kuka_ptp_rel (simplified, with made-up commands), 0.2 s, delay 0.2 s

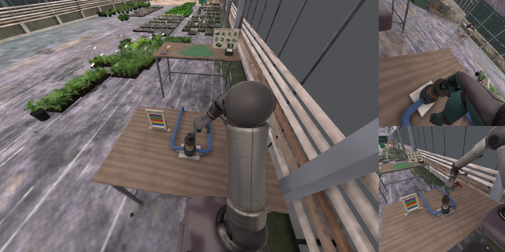R joints -17 32 -18 95 -134 -75 49, 471 131 192, 0 0 -100, -35 94 0, 46, tips 15 2 124, 14 83 126, 6 44 74, -10 40 66, -22 39 59. Torso joints 744. Base. Camera 20 159 777, 66 5 -75, 8 -100 0

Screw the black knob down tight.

PTP_REL {A1 -1.27, A2 1.10, A3 0.52, A4 -1.85, A5 0.52, A6 0.40, A7 1.86}
GRIP(50.8)
SET_index({index_x -0.4, index_y 4.2, index_z -0.8})
